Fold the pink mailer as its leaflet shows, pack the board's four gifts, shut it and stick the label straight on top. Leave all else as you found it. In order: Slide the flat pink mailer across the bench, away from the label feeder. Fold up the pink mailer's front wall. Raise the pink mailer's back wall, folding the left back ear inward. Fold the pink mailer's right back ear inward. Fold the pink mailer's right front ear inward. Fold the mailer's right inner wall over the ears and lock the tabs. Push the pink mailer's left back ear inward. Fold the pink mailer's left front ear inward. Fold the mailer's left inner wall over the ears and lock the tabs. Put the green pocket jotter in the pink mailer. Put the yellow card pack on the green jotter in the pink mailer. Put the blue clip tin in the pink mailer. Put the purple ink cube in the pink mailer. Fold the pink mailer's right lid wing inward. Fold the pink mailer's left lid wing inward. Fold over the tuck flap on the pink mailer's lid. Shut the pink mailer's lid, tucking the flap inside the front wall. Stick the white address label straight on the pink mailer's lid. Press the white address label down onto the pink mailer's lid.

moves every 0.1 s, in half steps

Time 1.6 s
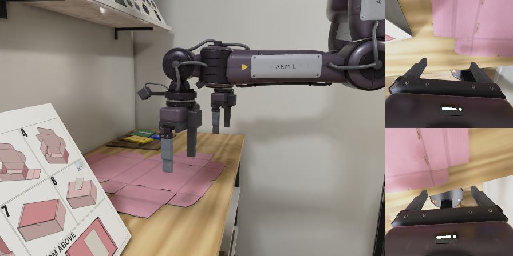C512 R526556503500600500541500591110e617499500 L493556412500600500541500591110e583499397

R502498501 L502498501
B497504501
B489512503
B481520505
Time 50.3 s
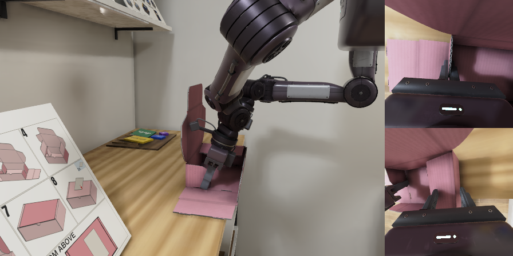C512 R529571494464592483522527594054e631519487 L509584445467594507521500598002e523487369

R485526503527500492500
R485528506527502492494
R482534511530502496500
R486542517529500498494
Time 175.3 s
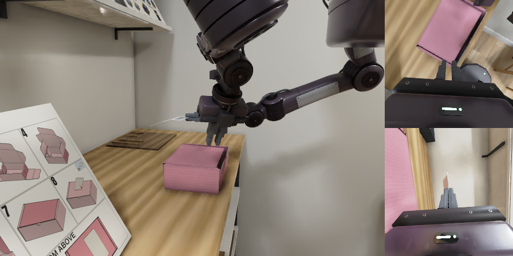C512 R497541483402502483497400501000e632505485 L513550441485589543596503527005e511483335

R593500440502478505500 L473494528507458474500e505514524
R591506441502476505500 L474496527509458475500e505514524
R582518443501476503500 L474496527509456475500
R548550458501484503500 L473494528507456474500
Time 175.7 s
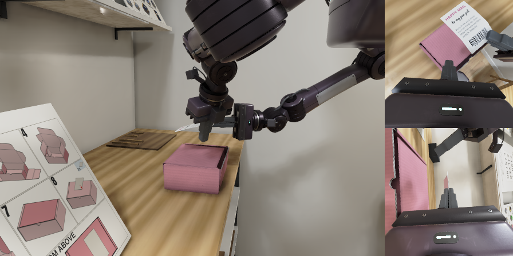C512 R516545471406501467499400500000e643495488 L506550447488589544581483556000e512486340

R514574476 L473494528508456473500
R498552487 L473496528508458473500
R498518495 L473494528509458475500
L475494528509456475500
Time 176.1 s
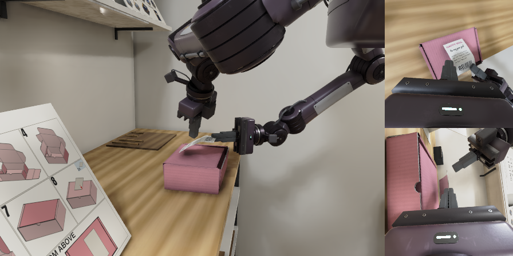C512 R515554469406500466501400500000e639499487 L500549454491588546553465577000e514489346

L475494528507456474500
L474494529507458474500
L475494528509460475500
L485496515506474485500
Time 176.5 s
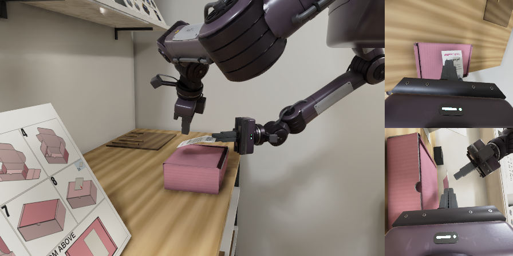C512 R516554469406500466500400500000e639499487 L495548461493587549520453586000e516492353

hold
hold
hold
R503506504 L500514525
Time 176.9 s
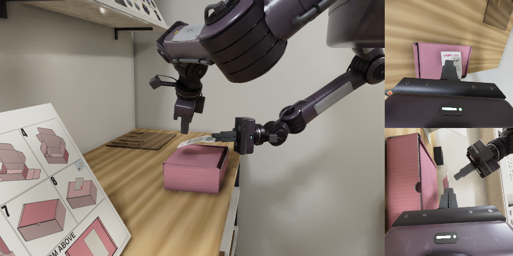C512 R516554469406500466500400500000e639499487 L494548461493587549518453586000e516492353

R502514508 L497528551e503490552
R500520509 L496534560e504488562
R500520504 L495530554e509490558
R503520499 L499518531e507494536
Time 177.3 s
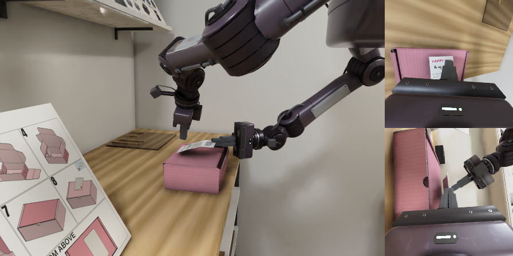C512 R516559472406500466500400500000e637501487 L493556474493587549519453586000e518491365

R503520495499500497500 L501506507
R503520495497500485500 L500516496
R502516497495500476500 L500530496
R502508501498500483500 L504538497
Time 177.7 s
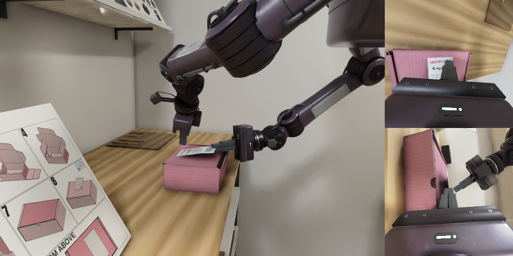C512 R516563471406509466489401502000e637500487 L493561474493587549519453586000e519491367

L503538499
R501500498 L501532498
L502522497
L502512497
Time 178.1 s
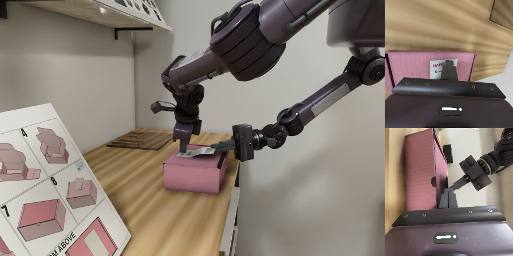C512 R516563471407511466488401502000e637500488 L493566474493587549519453586000e521492368

hold
hold
R502498497500500500514
R502498497500500500509
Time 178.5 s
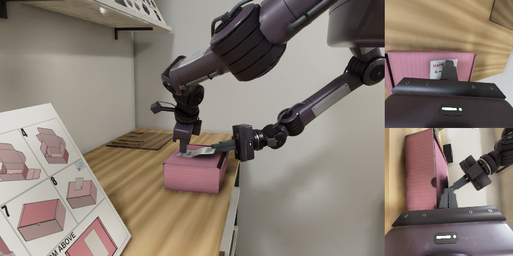C512 R516563471406511467488401502000e637500488 L493566474493587549519453586000e521493368

hold
hold
hold
hold
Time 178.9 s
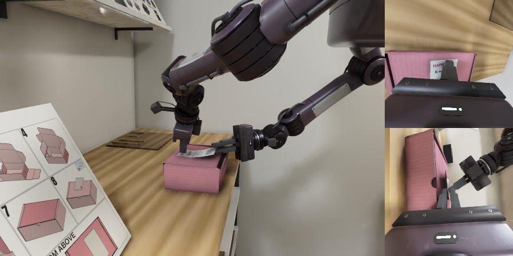C512 R516563471406511466488401502008e637500488 L493566474493587549519452586000e521493368

R504498500
R535494515
R566488530
R567478549
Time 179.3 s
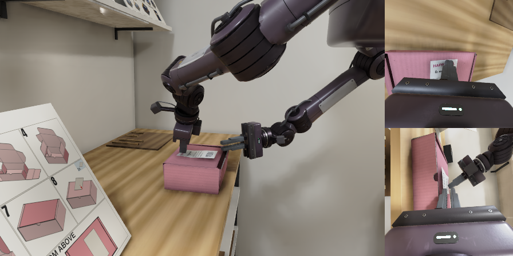C512 R525562476407511466488401502008e642496489 L493566474493587549519452586000e521493368

R552470563 L502506497
R536462571 L502494497
R531460572 L507480495
R523456573499500502500 L531474490
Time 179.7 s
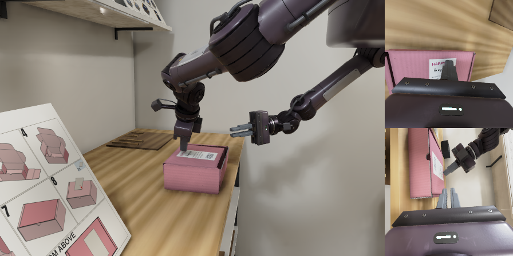C512 R533554492407511466488401502008e648486494 L494564474493587549519453586000e520493368

R522454572 L555480483e502514471
R519452573 L547498485
R517456569 L522514494
R508474543500500500500 L505524498
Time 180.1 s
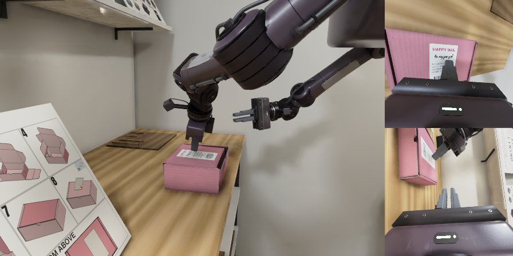C512 R537544507407511466488401502008e650479498 L502565472493587549519453586000e521495363

L501524498
R500498500 L502514497
R502498497 L503506495
L503492495
